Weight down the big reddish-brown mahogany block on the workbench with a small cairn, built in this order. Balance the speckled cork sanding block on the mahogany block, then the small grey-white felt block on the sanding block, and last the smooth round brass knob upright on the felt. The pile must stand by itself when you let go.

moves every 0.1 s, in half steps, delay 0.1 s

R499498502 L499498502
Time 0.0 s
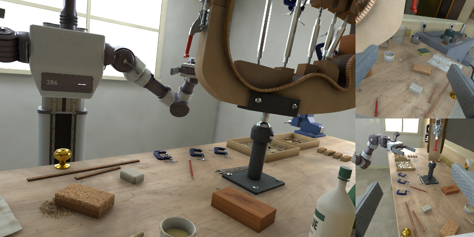C511 R395476415592507539539466415104e291512424 L511506472476507403403500524104e508547575

R499494502 L499492502
R498480503e501482498 L499480502e501480498
R498462503e500464500 L498462503e500464500
R498448503e501452498 L498448503e503450499
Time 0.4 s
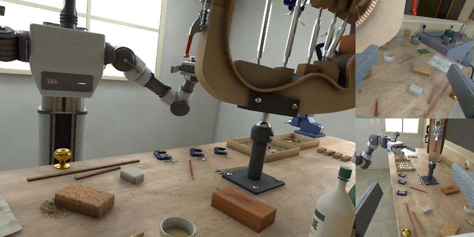C511 R395474415592507539539466414104e291511424 L511503471476507403403499524104e508546575

R498448503e505452496 L498446503e506450499
R499450502e505454496 L499450502e504452498
R499458502e500458500 L499460502e498458499
R499472502e498466503 L499472502e493468500
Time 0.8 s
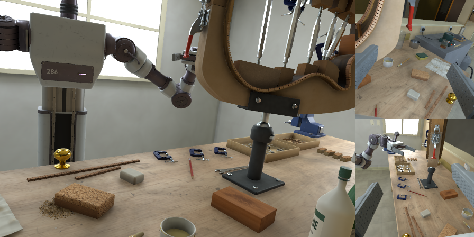C511 R395464415592507539539466415104e292501424 L511493472476507403403500524104e509536575

hold
hold
hold
hold
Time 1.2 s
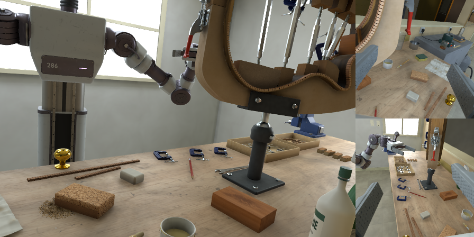C511 R395462415592507539539466414104e291497425 L511491472476507403403499524104e507532575

hold
L493508496
L487522484
L479546464502494501500
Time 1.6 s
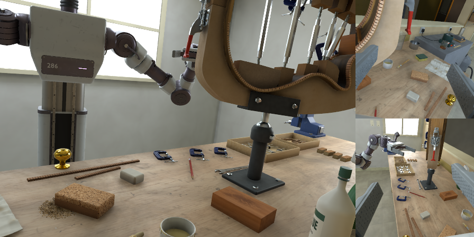C511 R395462415592507539539466414104e291497424 L511492471476507403403500524104e507533575

L474566449505486503488
L471584439511476505500
L473586436514468507500
L475586437516464508500
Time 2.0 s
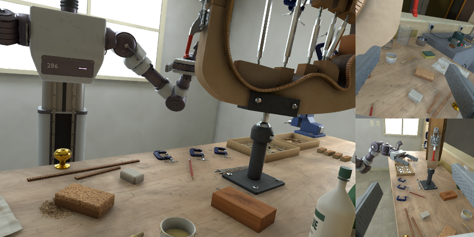C511 R395462415592507539539466414104e291497424 L506507460487512402401496512093e503540572

L475582440516462508500
L477566448514468507500e505514460
L477548455510474507500e545452501
L479544459510476507500e570412514
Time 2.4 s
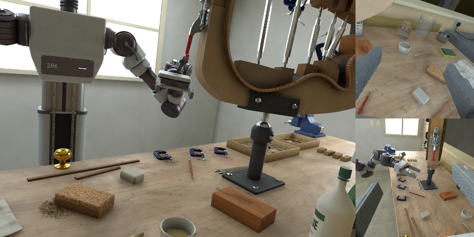C511 R395462415592507539539466414104e291497424 L501520449507520402401491491092e501547563

L481552460513474506500e561436471
L478554454514470507500e528496408
L474546449513472506500e509526380
L474530456508478506500
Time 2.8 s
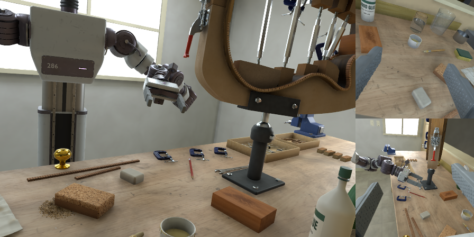C511 R395461416592507539539466414104e291497424 L497532438526530408406487469092e511537558

L480520469507484504500
L482514476505488503500e534450431
L487512479506490502500e550420437
L490516479506488502500e537430445
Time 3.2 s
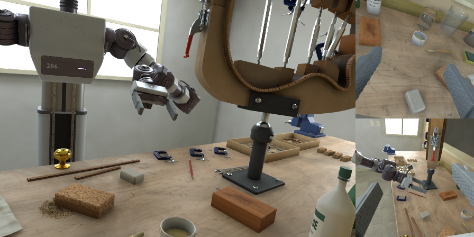C511 R394461415592507539539466414104e291497424 L492535431535535413410487458092e514536539

L487520472507486504500e513470439
L474532453512476508500e468528401
L457534435516468508500e430558364
L448532424518464510500e408554344
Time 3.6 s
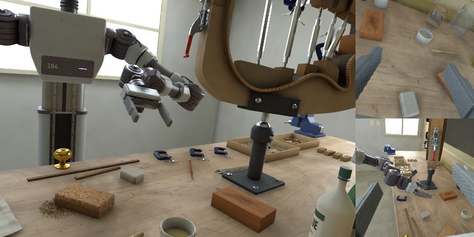C511 R395461416592507539539466414104e291497424 L490539425543540419416486448092e516530525

L446526423516464508500e401534351
L446522423516464508500
L447520425516464508500
L447520425516462508500
